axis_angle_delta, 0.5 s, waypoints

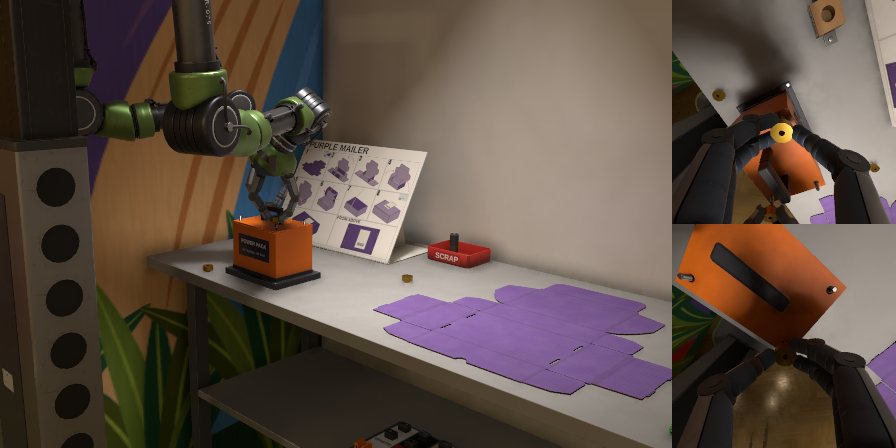R 380 -64 961, -1 0 -100, 68 -73 0, 14, tips 0 -16 144, 12 14 146, -12 16 147. L 463 61 960, 0 0 -100, 86 -51 0, 13, tips 0 16 144, 12 -15 146, -12 -15 146. Base. Camera -584 -1236 1285, 68 70 -22, 72 -70 1

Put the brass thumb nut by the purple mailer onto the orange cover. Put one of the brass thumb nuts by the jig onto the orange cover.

right position: 0.0 0.1 -1.3; rotation: 0.83 -0.53 0.16 0.1; gripper: 0.0; thumb: 0.0 1.3 -0.5; index: 0.0 -0.9 -0.3; middle: 0.0 -1.4 -0.5
left position: 0.1 0.2 -1.3; rotation: -0.66 0.75 0.00 0.5; gripper: 0.0; thumb: 0.0 -1.3 -0.5; index: 0.0 1.1 -0.4; middle: 0.0 1.2 -0.4
